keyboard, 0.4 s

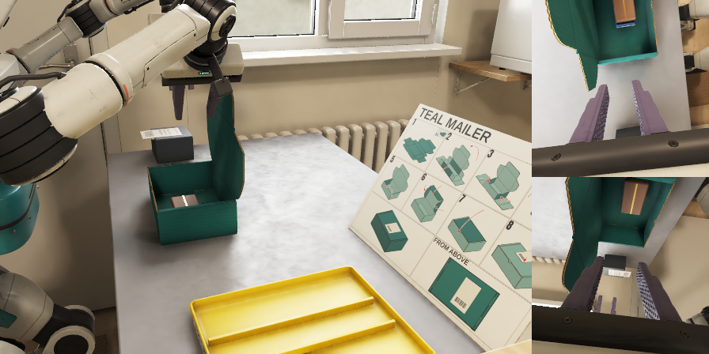R -133 227 853, -21 72 67, -96 0 -30, 49. L -206 239 1134, 6 97 -22, -95 -1 -30, 35. Base. Camera 500, 0 39 92, 100 0 0

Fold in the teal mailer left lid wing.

R> d65 r22 s8 i18 j6 x9 L> d49 f2 w11 k4 l1
